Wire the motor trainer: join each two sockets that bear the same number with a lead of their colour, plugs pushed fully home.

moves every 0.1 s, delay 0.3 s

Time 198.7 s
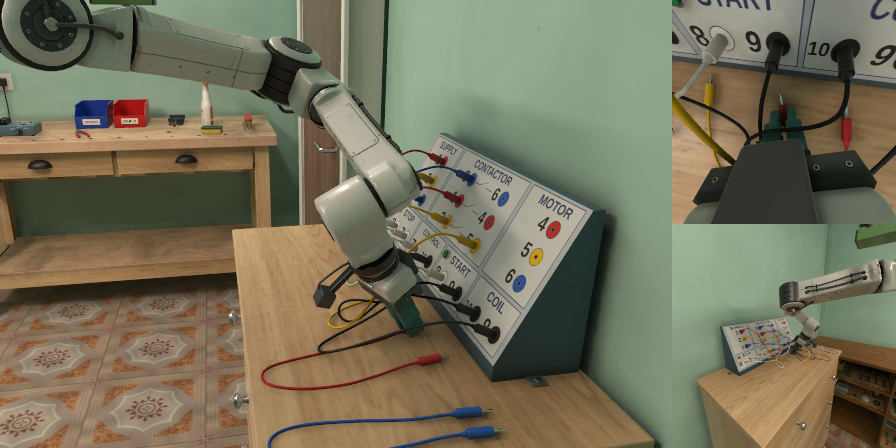C520 R533614445543586526551500414011e482525498

R494492469499501501500e511499482
R488485466498502503500e511494483
R482474470498503505500e508489490
R478464478497504506500e504482498
R478457485497505506500e500477508
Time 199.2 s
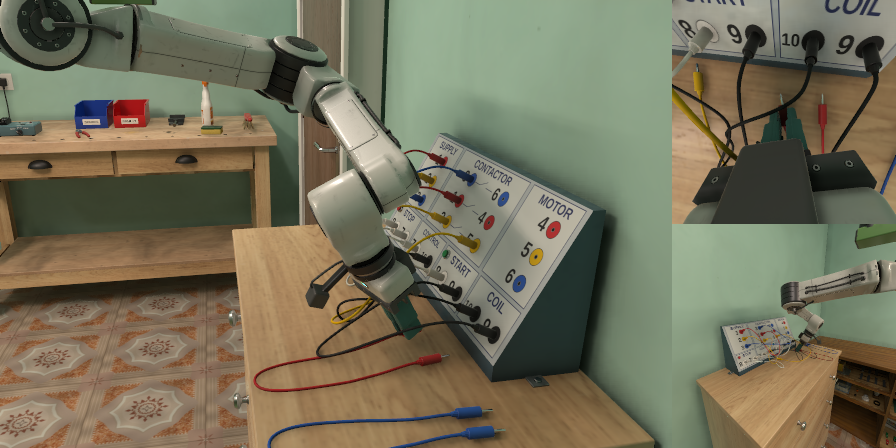C520 R530608433542588524550499413011e486523492

R483453493496505507500e497473511
R490451498496505508500
R498450503497506508500
R504451508497506508500
R513457515497505509500
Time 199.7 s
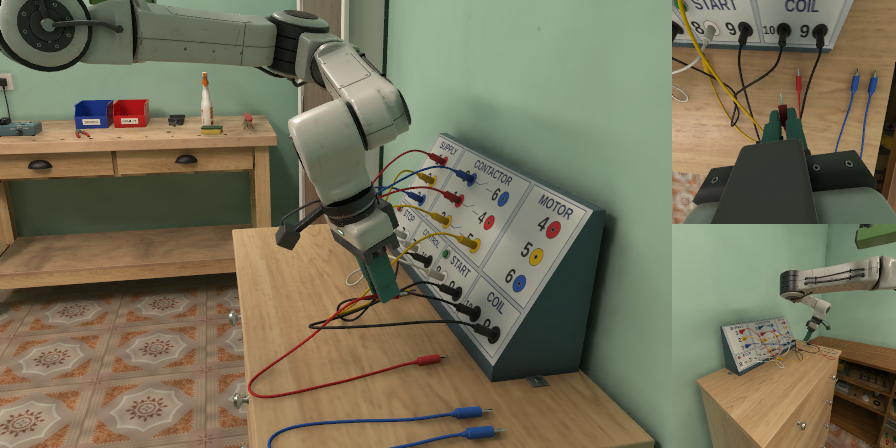C520 R520585426533593514542499409011e485511496

R521464522497505509500e488483517
R528475529497506508500e488488516
R532483533497506508500e490495513
R534491535498505507500
R534495535498505507500
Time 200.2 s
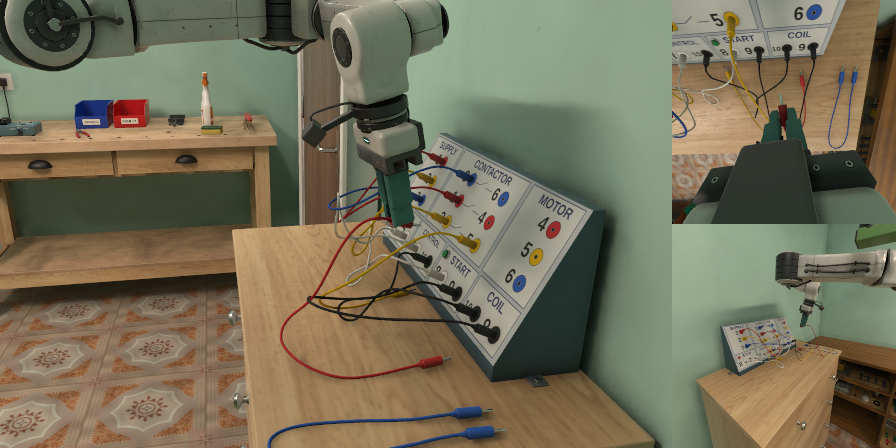C520 R526565433520598507533500406011e481502503

R534499536499505506500
R533503535499504505500
R526515526499503504500e506508493
R517526517
R511524508501501501500
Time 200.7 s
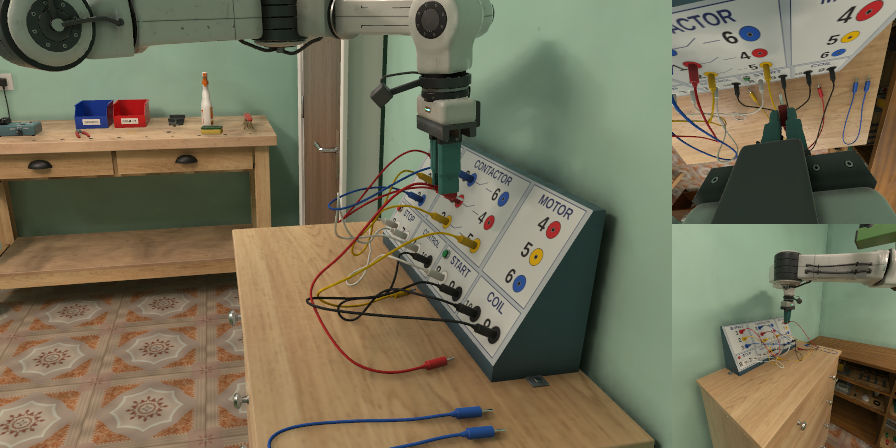C520 R546562455506600501523499403011e478504506

R509515503
R507507501
R504504501
R502502501
R501500500
